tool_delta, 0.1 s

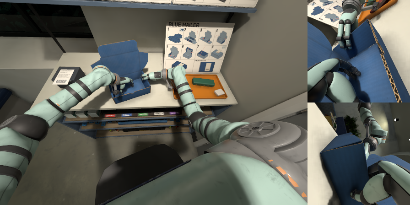R -26 494 462, -62 70 35, -78 -52 -34, 11, tips 11 33 104, 18 56 104, 3 59 105. L -134 516 397, 1 100 1, -66 1 -75, 65, tips 12 1 104, 17 -76 105, 3 -77 105. Base. Camera 530, 5 86 51, 100 -6 0

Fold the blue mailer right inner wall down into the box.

R500502500502500498489t505523489i500494498m500491496 L500501509498500500499t500498500i501498500m500499500 B500500500
